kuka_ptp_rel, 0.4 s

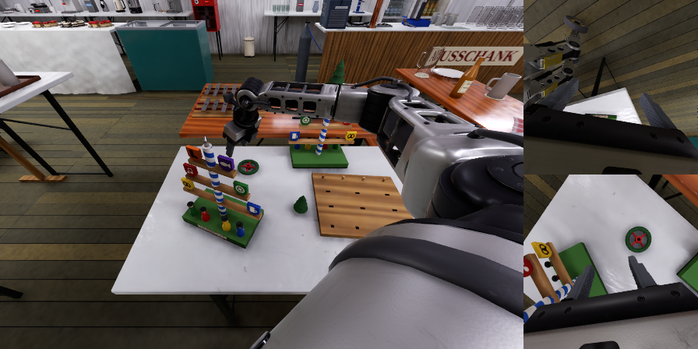R joints 73 54 -79 87 -108 67 19, 561 -301 202, 35 7 -93, 26 -97 3, 62. L joints 123 101 -122 126 -84 84 -49, 301 356 254, 7 -25 -97, 97 26 0, 110. Torso joints 456. Base. Head -38 45. Camera 104 -50 591, 56 -43 -71, -61 -79 0

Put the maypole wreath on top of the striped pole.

R: PTP_REL {A1 -10.61, A2 -2.41, A3 -1.30, A4 -7.38, A5 -19.12, A6 -16.10, A7 21.99}
R: GRIP(110.0)
